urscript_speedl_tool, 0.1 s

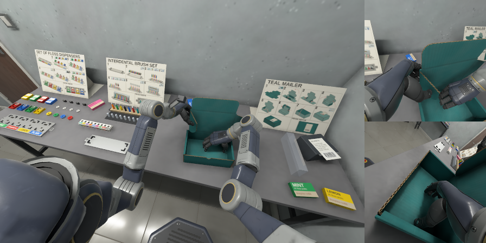R 173 645 380, -1 100 1, -99 -1 12, 80, tips 16 -2 124, 21 94 125, 6 93 124, -12 94 122, -27 94 107. L 51 480 450, 63 77 -8, -13 0 -99, 36, tips 12 -20 124, 21 -71 126, 4 -71 125, -13 -72 122, -28 -75 110. Base. Camera 661, 0 74 67, 100 0 0

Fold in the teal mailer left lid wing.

speedl(in_tool([0.000, 0.000, 0.000, 0.00, 0.00, 0.00]), a=5) # right
rq_move(48) # right
set_thumb([0.000, 0.000, 0.000]) # right
set_index([0.000, 0.000, 0.000]) # right
set_middle([0.000, 0.000, 0.000]) # right
set_ring([0.000, 0.000, 0.000]) # right
set_little([0.000, 0.000, 0.000]) # right
speedl(in_tool([0.018, -0.008, 0.014, -0.03, 0.19, 0.00]), a=5) # left
rq_move(175) # left
set_thumb([0.002, 0.040, 0.000]) # left
set_index([0.000, 0.025, 0.000]) # left
set_middle([0.000, 0.013, 0.001]) # left
set_ring([0.000, 0.022, 0.000]) # left
set_little([0.000, 0.012, 0.000]) # left
set_base([0.000, 0.000, 0.00])
